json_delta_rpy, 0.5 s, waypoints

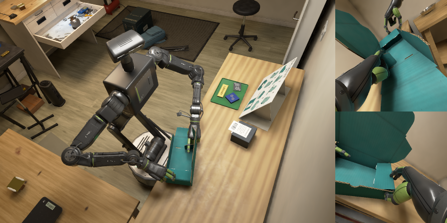R 401 -343 932, 26 14 -95, 96 0 27, 54, tips 16 24 124, 25 94 124, 4 93 125, -10 41 66, -21 39 59. L 425 -82 857, 11 -35 -93, -33 87 -37, 0, tips 20 -89 77, 23 -146 94, 6 -40 64, -10 -38 58, -22 -38 54. Base. Camera 751 -705 2138, -36 49 -79, 87 47 -11

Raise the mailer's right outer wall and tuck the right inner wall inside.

{"right": {"position": {"x": -1.0, "y": 1.9, "z": -1.8}, "rotation": {"roll": 4.5, "pitch": 0.1, "yaw": 1.3}, "grip": 0.52, "thumb": {"thumb_x": 0.9, "thumb_y": 3.1, "thumb_z": -1.0}, "index": {"index_x": -1.3, "index_y": -0.9, "index_z": 0.2}, "middle": {"middle_x": 1.4, "middle_y": -1.9, "middle_z": 0.2}, "little": {"little_x": -0.2, "little_y": 0.6, "little_z": -0.6}}, "left": {"position": {"x": 0.8, "y": 0.8, "z": -1.5}, "rotation": {"roll": 0.3, "pitch": 0.1, "yaw": 0.1}, "thumb": {"thumb_x": -0.7, "thumb_y": -0.4, "thumb_z": -0.6}, "index": {"index_x": 10.0, "index_y": 6.8, "index_z": 8.9}, "middle": {"middle_x": -0.2, "middle_y": 0.1, "middle_z": -0.3}, "ring": {"ring_x": -0.1, "ring_y": -0.1, "ring_z": -0.2}, "little": {"little_x": 0.2, "little_y": 0.0, "little_z": 0.0}}}
